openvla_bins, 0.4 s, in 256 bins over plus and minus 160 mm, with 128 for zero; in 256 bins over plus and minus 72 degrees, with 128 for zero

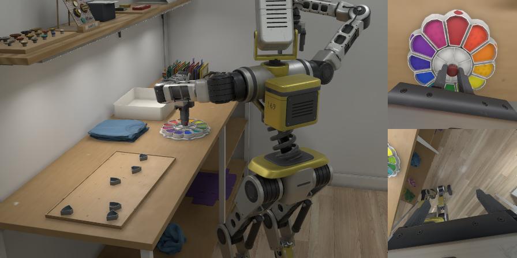R 434 -355 2098, 2 93 36, 88 -19 43, 110. L -42 -36 2198, 2 93 36, 44 -33 84, 25. Base. Camera 1588, -2 -93 -36

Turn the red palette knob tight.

128 128 128 128 128 128 255 128 128 128 130 202 157 44 128 128 128
